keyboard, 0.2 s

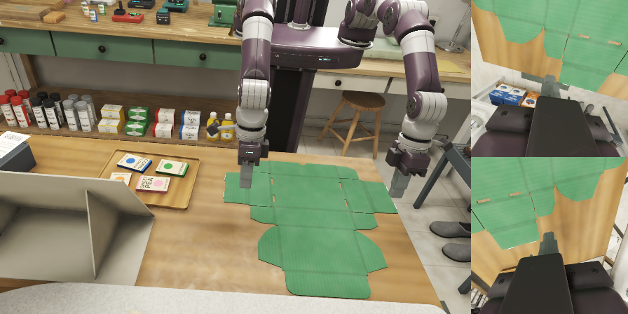R 63 555 599, 0 98 -20, -2 -20 -98, 0. L 443 555 591, -1 98 -20, 2 20 98, 0. Base. Camera 1473, 4 62 78, 100 -7 0

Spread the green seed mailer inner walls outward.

R> a1 L> a1
